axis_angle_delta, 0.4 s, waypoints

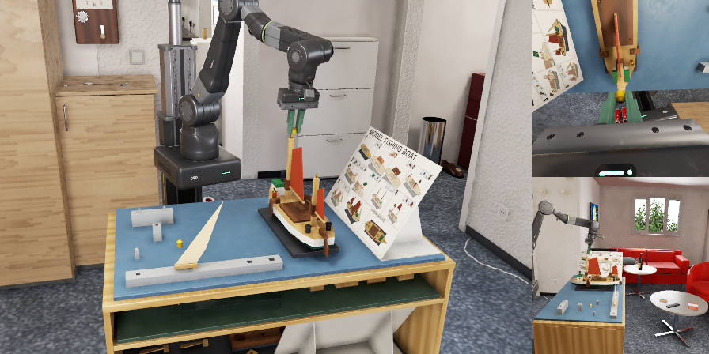R 572 90 322, -21 3 -98, -19 -98 1, 14. Base. Camera 1787 -701 713, -81 47 -35, 49 87 3

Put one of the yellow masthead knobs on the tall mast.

position: -0.1 -0.1 0.0; gripper: 0.0
base: 0.0 0.0 0.0
